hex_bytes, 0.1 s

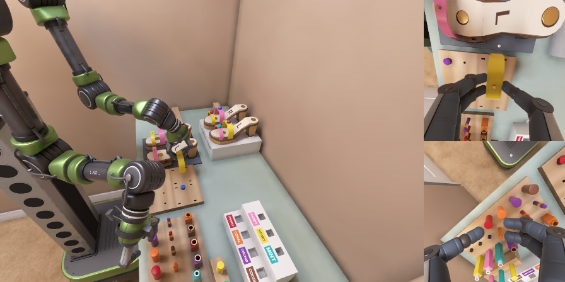R -162 592 236, -1 100 1, 32 0 95, 28, tips 0 -24 129, 12 22 130, -12 22 131. L -108 603 618, 1 100 0, 96 -1 29, 21, tips 0 19 144, 12 -19 146, -12 -18 146. Base. Camera 1539, 3 64 77, 100 -5 0

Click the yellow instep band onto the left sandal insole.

800800800800800800C628008008008008008008008008008D874B7FC7FD7FC80FF43800800800800800800800800800800800800
